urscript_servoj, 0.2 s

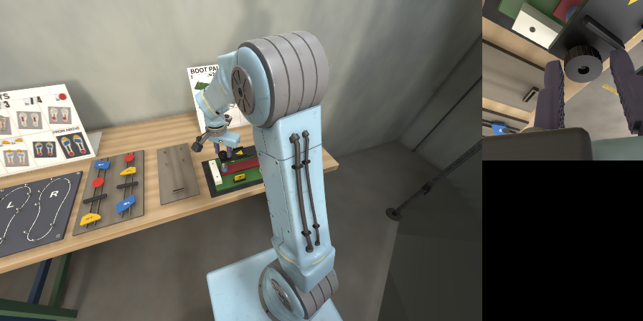R joints -14 19 -6 109 -14 61 33, 501 70 984, 0 0 -100, -68 -74 0, 35. Torso joints 460. Camera 15 158 1448, 65 -23 -73, -34 -94 0
servoj([-0.2456, 0.3284, -0.1110, 1.9005, -0.2423, 1.0718, 0.5674])
rq_move(130)
set_torso([0.460])

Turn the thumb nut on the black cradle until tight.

servoj([-0.1744, 0.3147, -0.0076, 1.9221, -0.2821, 1.0588, 0.1374])
